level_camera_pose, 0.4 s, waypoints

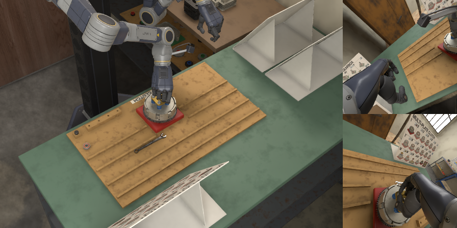R 23 1199 1086, 1 100 -4, 6 -4 -100, 0, tips 17 35 106, 19 56 108, 7 43 69, -10 41 61, -21 40 56. L 179 1101 1333, 0 100 0, -62 0 79, 24, tips 16 -20 106, 16 -74 108, 6 -44 74, -10 -40 66, -22 -39 59. Base. Camera 1303, 3 76 65, 100 -3 0
R506800521501600496506496400000t500500500i500500500m500500500r500500500l500500500 L545775583500600500438500579024t500500500i500500500m500500500r500500500l500500500 B500500500

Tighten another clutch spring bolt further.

R506800522500600497482497402000t503511495i502489494m500501499r499501499l500500499
